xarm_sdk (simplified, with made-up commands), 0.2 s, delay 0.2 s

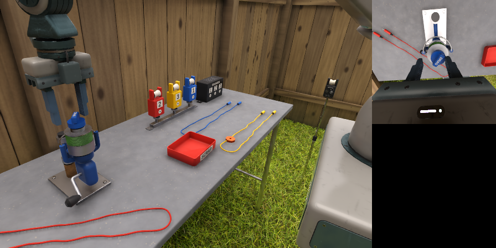R 635 257 973, 1 0 -100, -5 -100 0, 50. Camera 185 500 1181, 48 -75 -45, -83 -55 2
arm.set_servo_cartesian([634.7, 257.4, 972.6, 179.9, -0.5, -3.1])
arm.set_gripper_position(387)

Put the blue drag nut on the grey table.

arm.set_servo_cartesian([652.1, 260.5, 971.4, 179.8, -0.5, -3.1])
